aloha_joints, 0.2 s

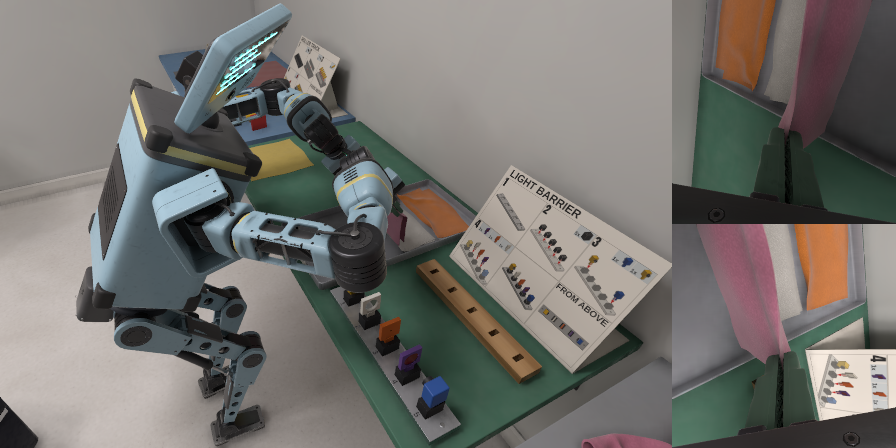R joints 133 58 -96 125 -115 77 -20, 542 -251 157, 58 -1 -82, 82 1 58, 2. L joints 126 7 -88 100 -120 94 3, 540 -42 156, 58 1 -81, -81 -2 -58, 2. Torso joints 352. Base. Camera -5 -992 830, 35 70 -62, 90 -45 0
[2.201, 0.124, -1.540, 1.747, -2.098, 1.637, 0.046, 0.02, 2.322, 1.012, -1.671, 2.176, -2.013, 1.346, -0.352, 0.02, 0.352, 0.000, 0.000, 0.000]

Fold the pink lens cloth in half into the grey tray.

[2.201, 0.123, -1.540, 1.748, -2.099, 1.638, 0.046, 0.00, 2.322, 1.012, -1.671, 2.177, -2.015, 1.346, -0.351, 0.00, 0.352, 0.000, 0.000, 0.000]
